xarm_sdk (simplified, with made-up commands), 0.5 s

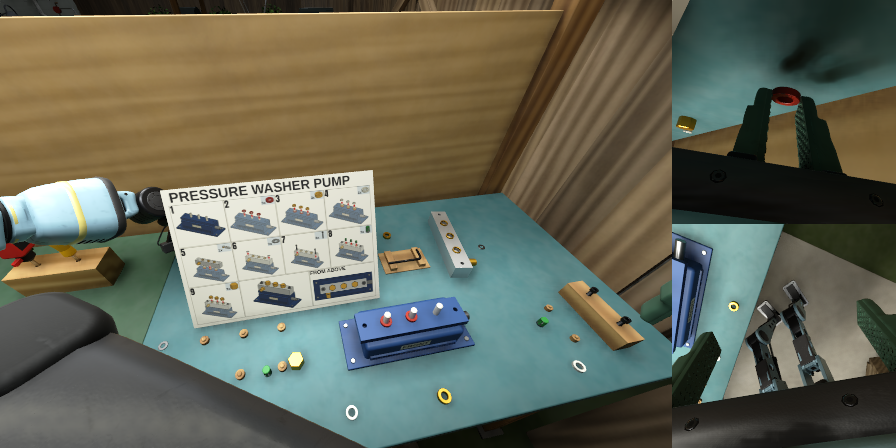R 350 -277 320, 0 0 -100, -42 -91 0, 110. L 542 499 35, 55 -32 -77, 49 87 0, 21. Base. Camera 157 28 544, 69 25 -68, 34 -94 0
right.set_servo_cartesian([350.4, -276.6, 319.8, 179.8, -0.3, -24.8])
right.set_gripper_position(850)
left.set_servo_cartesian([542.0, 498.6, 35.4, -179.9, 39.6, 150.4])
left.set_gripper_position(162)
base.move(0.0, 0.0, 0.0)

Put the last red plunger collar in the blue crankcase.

right.set_servo_cartesian([349.8, -276.2, 320.1, 179.8, -0.4, -24.8])
left.set_servo_cartesian([442.4, 533.6, 48.3, -179.7, 40.1, 150.1])
left.set_gripper_position(76)
base.move(-0.1, -0.2, 0.0)
